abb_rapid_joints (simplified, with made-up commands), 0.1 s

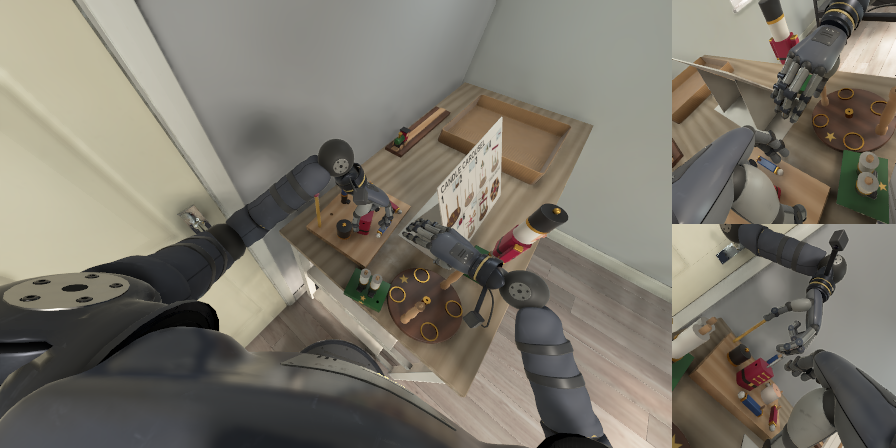R joints -5 30 -11 120 71 -48 -61, 453 -116 168, 47 34 -82, 26 83 49, 96, tips 15 -12 123, 21 106 124, 4 106 125, -13 107 122, -28 104 102. L joints 38 21 -39 106 57 -90 0, 461 32 196, -24 0 -97, -53 84 13, 61, tips 15 -9 125, 23 -85 125, 6 -84 125, -10 -40 66, -21 -39 59. Torso joints 797. Base. Head 17 56. Camera 118 21 696, 53 16 -83, 29 -96 0
T_ROB_R: MoveAbsJ [-4.7,30.2,-10.6,120.0,70.5,-48.2,-60.9], v10, fine, tool0;
T_ROB_R: g_MoveTo 96.0;
T_ROB_R: Set_thumb [14.9,-12.0,123.1];
T_ROB_R: Set_index [21.1,105.7,124.2];
T_ROB_R: Set_middle [3.9,106.3,125.3];
T_ROB_R: Set_ring [-12.5,106.7,121.6];
T_ROB_R: Set_little [-28.1,104.4,102.2];
T_ROB_L: MoveAbsJ [37.5,20.8,-39.1,105.8,56.8,-90.3,-0.3], v10, fine, tool0;
T_ROB_L: g_MoveTo 60.7;
T_ROB_L: Set_thumb [15.0,-9.0,124.5];
T_ROB_L: Set_index [23.4,-84.9,125.3];
T_ROB_L: Set_middle [6.4,-84.4,125.4];
T_ROB_L: Set_ring [-9.9,-39.9,66.0];
T_ROB_L: Set_little [-21.5,-38.5,59.2];
Set_torso [796.9];
Set_base [0.0,0.0,0.0];
Set_head [17.1,56.0];

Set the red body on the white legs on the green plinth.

T_ROB_R: MoveAbsJ [-8.5,27.8,-9.8,126.0,56.3,-48.9,-49.4], v300, fine, tool0;
T_ROB_L: MoveAbsJ [41.3,19.8,-38.6,95.0,63.8,-88.4,-14.9], v500, fine, tool0;
T_ROB_L: g_MoveTo 61.0;
T_ROB_L: Set_thumb [15.1,-9.2,124.5];
T_ROB_L: Set_index [23.4,-85.2,125.2];
T_ROB_L: Set_middle [6.3,-84.1,125.4];
T_ROB_L: Set_ring [-9.9,-39.8,66.0];
T_ROB_L: Set_little [-20.9,-38.9,58.9];
